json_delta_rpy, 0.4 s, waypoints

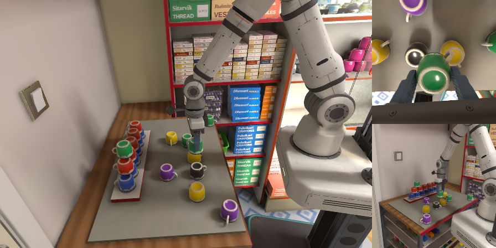R 487 49 945, -1 0 -100, 33 -95 0, 53. Base. Camera 366 706 1441, 20 -83 -53, -98 -21 -4

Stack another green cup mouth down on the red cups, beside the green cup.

{"arm": {"position": {"x": 155.1, "y": 16.3, "z": 37.4}, "rotation": {"roll": -0.1, "pitch": -0.1, "yaw": 24.6}, "grip": 0.40}, "base": {"forward": 0.1, "left": 0.0, "turn_left": 0.0}}
